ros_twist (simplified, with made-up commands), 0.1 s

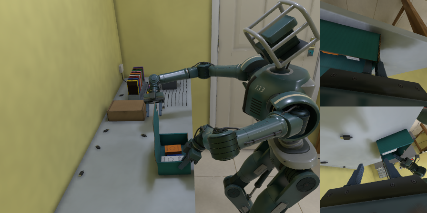R 587 -218 139, 1 77 -63, -99 9 10, 59. L 452 112 54, 57 0 -82, 0 100 0, 10. Base. Camera 459 1055 874, 6 -88 -48, -100 -3 -7

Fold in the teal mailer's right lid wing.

right_twist: {linear: {x: 0.061, y: 0.109, z: -0.034}, angular: {x: 0.20, y: -0.26, z: 0.17}}
right_gripper: {position: 0.059}
left_twist: {linear: {x: 0.000, y: 0.000, z: 0.000}, angular: {x: 0.00, y: 0.00, z: 0.00}}
left_gripper: {position: 0.007}
cmd_vel: {linear: {x: 0.000, y: 0.000}, angular: {z: 0.00}}
